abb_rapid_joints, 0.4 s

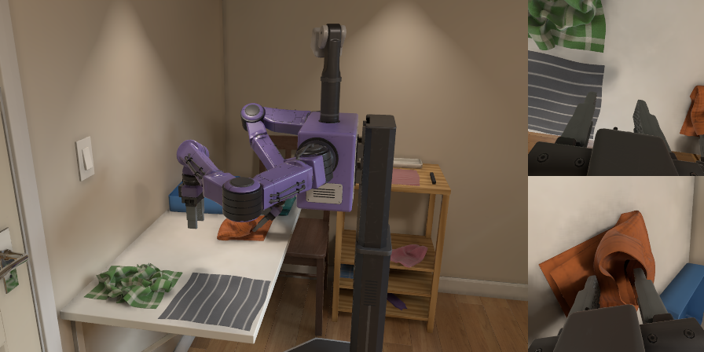R joints 99 6 51 137 -106 -110 89, 323 -36 828, 67 0 -74, 74 0 67, 47. L joints 81 67 102 122 50 116 -164, 426 244 943, 0 0 -100, 0 -100 0, 51. Torso joints 726. Base. Camera -61 1535 1526, 20 -93 -31, -98 -21 0
T_ROB_R: MoveAbsJ [99.3,5.7,51.1,137.1,-106.3,-110.1,89.0], vmax, fine, tool0;
T_ROB_R: g_MoveTo 46.9;
T_ROB_L: MoveAbsJ [80.8,66.5,101.8,122.2,49.7,116.4,-163.6], vmax, fine, tool0;
T_ROB_L: g_MoveTo 51.0;
Set_torso [725.8];
Set_base [0.0,0.0,0.0];

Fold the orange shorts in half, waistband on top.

T_ROB_R: MoveAbsJ [100.0,8.2,54.4,138.6,-103.1,-108.4,85.0], vmax, fine, tool0;
T_ROB_R: g_MoveTo 55.9;
